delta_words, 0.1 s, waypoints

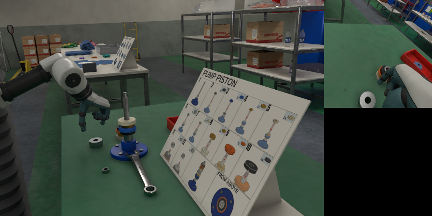R -240 328 937, -16 98 12, 64 1 76, 41, tips 15 9 124, 15 85 125, 6 43 74, -10 40 66, -21 39 60. Base. Camera 1209, -1 29 96, 100 4 0

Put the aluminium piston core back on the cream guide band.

R left 1 down 5 away 4 ccw 2 close 1t500500500i500500500m500500499r500500499l500499500 B500499500
